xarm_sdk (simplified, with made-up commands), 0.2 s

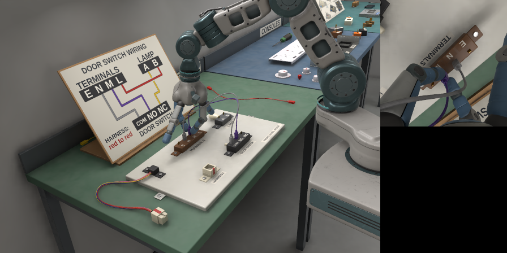R 555 182 60, 3 7 -100, 99 17 4, 5, tips 0 -10 158, 119 0 142, 0 14 158, -120 0 142. Base. Camera -187 862 601, 65 -60 -47, -70 -71 -8
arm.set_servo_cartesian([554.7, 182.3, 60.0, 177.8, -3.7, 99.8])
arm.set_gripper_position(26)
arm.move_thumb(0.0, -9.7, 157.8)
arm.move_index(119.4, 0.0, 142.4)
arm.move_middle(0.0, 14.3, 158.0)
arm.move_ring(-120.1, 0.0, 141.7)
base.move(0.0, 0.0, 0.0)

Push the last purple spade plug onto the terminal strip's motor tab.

arm.set_servo_cartesian([554.8, 182.0, 67.2, 178.7, -2.2, 99.7])
arm.set_gripper_position(0)
arm.move_thumb(0.0, -7.7, 156.8)
arm.move_index(121.0, 0.0, 141.1)
arm.move_middle(0.0, 10.2, 156.1)
arm.move_ring(-120.8, 0.0, 141.2)
